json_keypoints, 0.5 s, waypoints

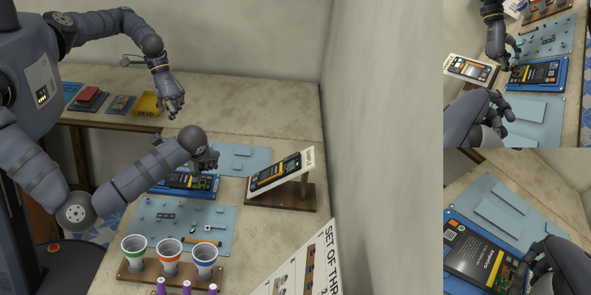R 540 -15 847, 1 -1 -100, 10 100 0, 7, tips 17 31 107, 18 62 108, 7 45 62, -10 42 56, -22 42 51. L 404 187 922, 0 0 -100, -67 74 0, 23, tips 16 -20 107, 17 -73 108, 6 -43 74, -10 -40 66, -22 -39 59. Base. Camera 714 -1049 1644, -9 83 -55, 99 13 3
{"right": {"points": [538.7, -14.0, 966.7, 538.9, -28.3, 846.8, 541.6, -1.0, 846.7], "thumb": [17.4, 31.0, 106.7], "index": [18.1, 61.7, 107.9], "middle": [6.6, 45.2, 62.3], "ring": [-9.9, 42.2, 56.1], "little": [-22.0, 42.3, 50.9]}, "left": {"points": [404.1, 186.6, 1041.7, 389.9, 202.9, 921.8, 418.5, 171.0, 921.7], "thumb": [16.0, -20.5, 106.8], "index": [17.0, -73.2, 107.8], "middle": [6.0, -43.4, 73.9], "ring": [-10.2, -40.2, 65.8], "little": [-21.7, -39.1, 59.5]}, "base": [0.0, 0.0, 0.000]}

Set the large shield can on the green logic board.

{"right": {"points": [546.9, 7.1, 946.5, 549.6, -2.4, 826.5, 549.4, 17.6, 826.6], "thumb": [17.7, 34.8, 104.6], "index": [18.9, 56.6, 105.7], "middle": [6.6, 44.4, 62.8], "ring": [-10.4, 41.7, 56.8], "little": [-21.7, 42.3, 50.7]}, "left": {"points": [404.0, 186.8, 1041.7, 389.7, 203.0, 921.8, 418.5, 171.0, 921.7], "thumb": [16.0, -20.6, 106.8], "index": [17.0, -72.9, 107.1], "middle": [6.0, -43.4, 74.0], "ring": [-10.3, -40.1, 65.8], "little": [-21.0, -39.3, 58.8]}}
